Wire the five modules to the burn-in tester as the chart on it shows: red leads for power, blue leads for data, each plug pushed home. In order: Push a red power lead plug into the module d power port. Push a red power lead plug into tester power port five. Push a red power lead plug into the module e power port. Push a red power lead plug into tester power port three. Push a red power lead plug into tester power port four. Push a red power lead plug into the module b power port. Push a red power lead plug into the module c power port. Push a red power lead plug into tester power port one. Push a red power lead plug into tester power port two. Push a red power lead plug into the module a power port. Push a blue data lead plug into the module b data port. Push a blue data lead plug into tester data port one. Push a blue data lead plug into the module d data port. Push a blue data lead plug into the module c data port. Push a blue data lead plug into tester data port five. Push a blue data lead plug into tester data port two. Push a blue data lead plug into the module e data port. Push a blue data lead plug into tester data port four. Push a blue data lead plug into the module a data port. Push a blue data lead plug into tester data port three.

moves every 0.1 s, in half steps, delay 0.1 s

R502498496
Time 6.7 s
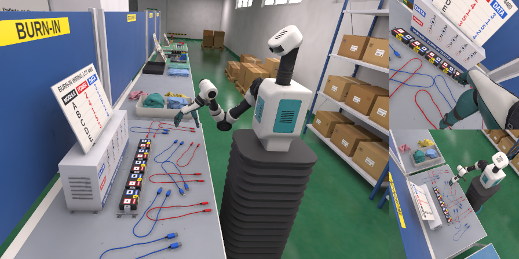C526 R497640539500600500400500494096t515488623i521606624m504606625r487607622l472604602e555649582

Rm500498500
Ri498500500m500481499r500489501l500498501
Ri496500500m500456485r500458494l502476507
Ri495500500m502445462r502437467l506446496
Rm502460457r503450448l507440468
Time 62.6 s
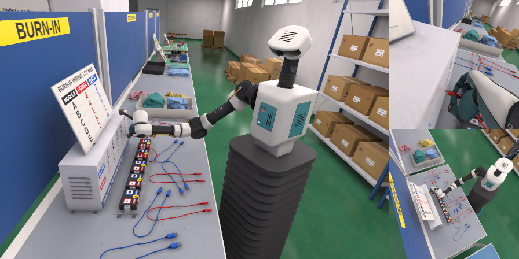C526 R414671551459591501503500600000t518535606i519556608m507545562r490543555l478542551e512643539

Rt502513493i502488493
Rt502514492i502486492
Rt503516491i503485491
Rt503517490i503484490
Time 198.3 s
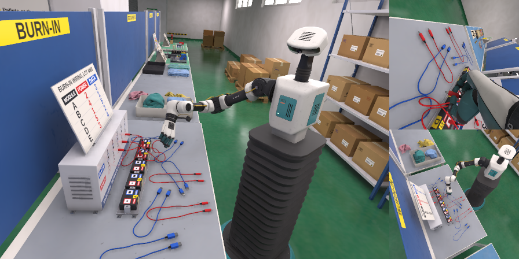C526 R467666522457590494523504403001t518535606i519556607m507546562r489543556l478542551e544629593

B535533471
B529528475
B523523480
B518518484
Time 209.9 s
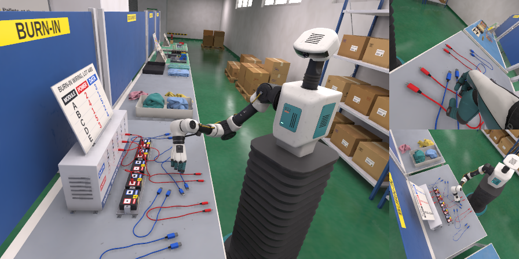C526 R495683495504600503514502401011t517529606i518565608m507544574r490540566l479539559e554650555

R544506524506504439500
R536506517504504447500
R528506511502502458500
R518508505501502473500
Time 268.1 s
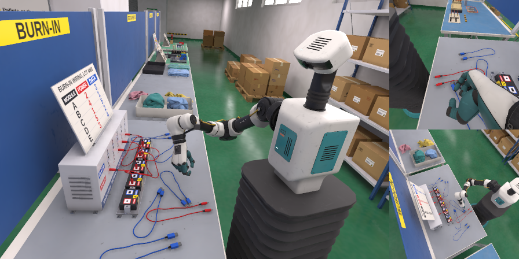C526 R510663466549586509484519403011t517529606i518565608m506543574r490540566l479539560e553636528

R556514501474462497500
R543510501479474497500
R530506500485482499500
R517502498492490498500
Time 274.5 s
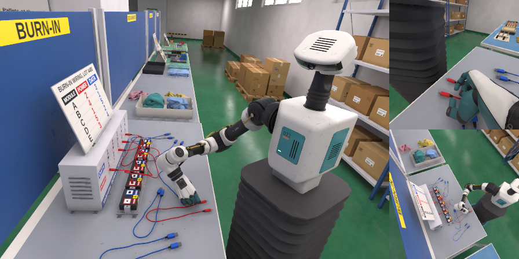C526 R514687450550584521537500407011t517529606i518565608m506543574r490540566l479539560e541646510

hold
hold
hold
hold
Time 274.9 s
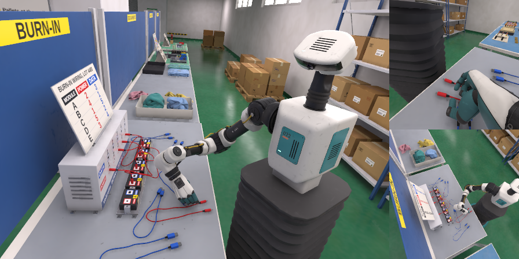C526 R513686449550584521537500407011t517529606i518565608m506543574r490540566l479539560e540646508

R507500499
R515504501500498500500
R527510505500496500500
R534514505499492502500
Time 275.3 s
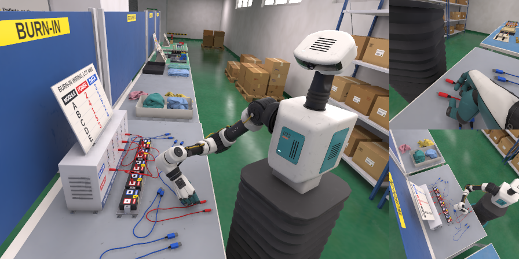C526 R515688450550584521538500408011t517529606i518565608m506543574r490540566l479539560e541646510

R536520506499490502500
R532522504500490500500
R523522504
R515520501
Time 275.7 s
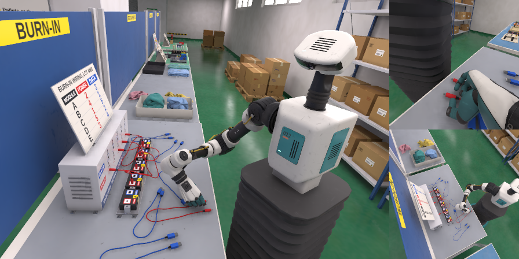C526 R521692451549584524544500410011t517529606i518565608m506543574r490540566l479539560e546649509

R507516499
R504512497
R501508498
R501508498t500505500i500495500
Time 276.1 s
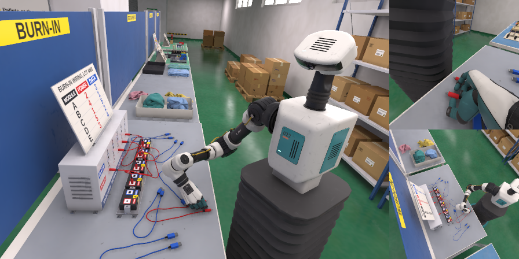C526 R522695451549584524544500410011t517529606i518565608m506543574r490540566l479539560e548650508

R501506498
R501508498i500495500
Ri500496500
Ri500496501
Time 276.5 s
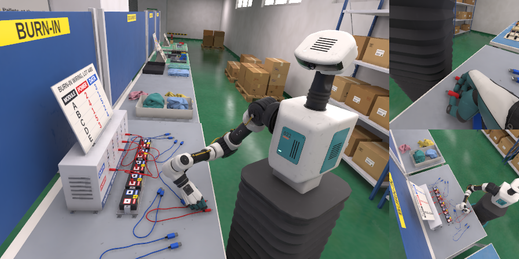C526 R522695451548584523544500410003t519533606i518560607m506543574r490540566l479539560e548651507

Rt499496501i501496501
Rt499498500i500501500
Rt499506498i501495498m500500498r500500499l500500499
Rt500514494i502490494m500500497r500500497l501500497
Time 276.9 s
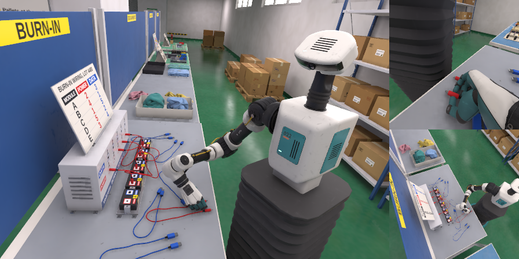C526 R522696451548585523544499410003t519533605i519557607m506543574r490540566l479539559e548651507

Rt501518491i503485491m500500497
Rm500500497r500500497
Ri502485491m500500497r500500497l501500497
R501502503m500500497r500500497
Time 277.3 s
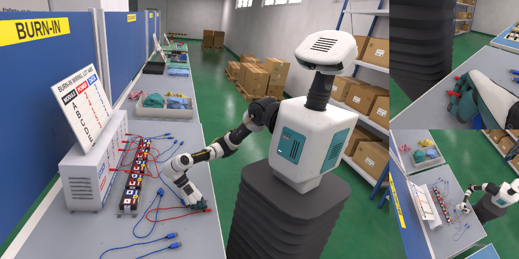C526 R522696451548585523544499410000t519536605i519556606m507543570r490540563l479539557e548651507

R502494501m500500497r500500497
R502480501503500499500t501516491m500500497r500501497l500500498
R501462498
R502442496t501512494i502488493m500500497r500501497l500501498
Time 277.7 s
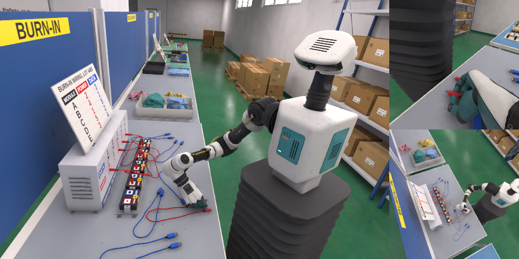C526 R522692452548584524544500410000t518536605i519556607m507543566r490541559l479539553e547649510

R505428491t501507496i502492496m500500497l500501498
R504412484500502500500t501506496i500493496r500501498
R503400474497504501500t501509495i498492495m500501499l500501499
R499390468496508500500t502511494i500490494r500501499
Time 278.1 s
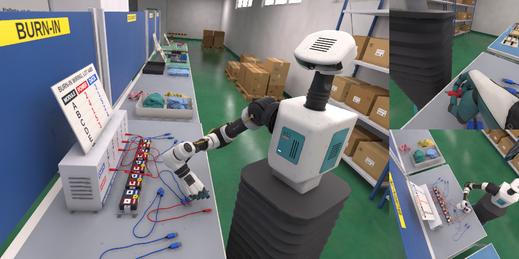C526 R522679450548585524544501410000t518535606i519556607m507544563r490541557l479540551e542643515

R494384460493514501500t502513494i502489494m500501499r499501499l500501500
R490382456492518502500t502514493i502488493r499501499l500501500
R486384454490518501500t502516491i503486491
R485384453489518503500i502485490
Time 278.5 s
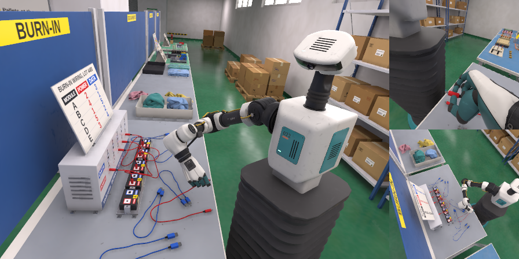C526 R521657442548586516536497407000t518536606i521556607m507545562r490543556l478542551e530626523

R483384452489520503500t503518490i501484490
R481386451489520503500
R477386451487522502500
R475388450487522502500
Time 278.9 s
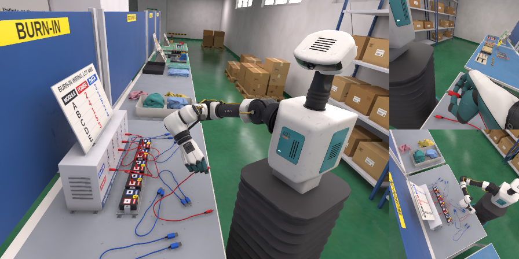C526 R517632432547588502522490403000t517536606i519556607m507545562r489543556l478542551e520609524

R472388451486522504500
R470390451486522504500
R467390452486524504500
R465392451486524504500
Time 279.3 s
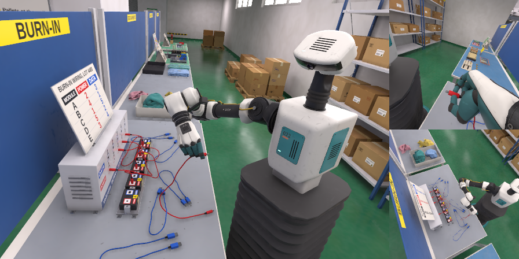C526 R511611423543589487507482402000t517536606i519556607m507545562r489543556l478542551e513610517

R462392452486526504500
R460394453485526506500
R459394457484528505500
R462400461484528505500
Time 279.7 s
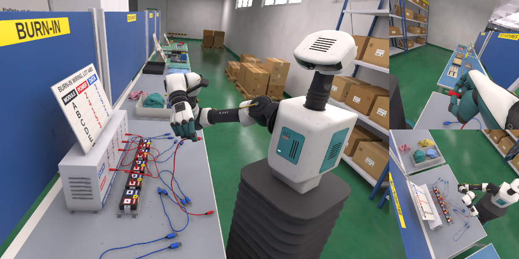C526 R503590414537588471491473404000t517536606i519556607m507545562r489543556l478542551e504614501

R465406465483530507500
R471416470485530507500
R482428479485528507500
R492448489486524504500t504515491i503486491
